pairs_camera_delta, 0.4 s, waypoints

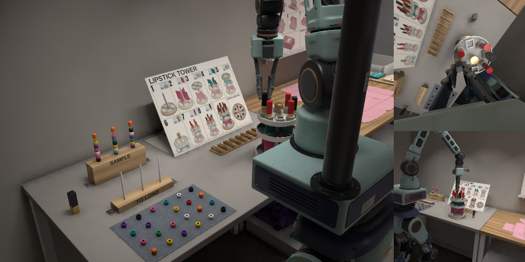R 221 -126 1235, 3 90 43, 100 0 -8, 17. Base. Camera 1408, -3 -90 -43

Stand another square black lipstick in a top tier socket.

position x=+0 y=+10 z=+4 grip=-17
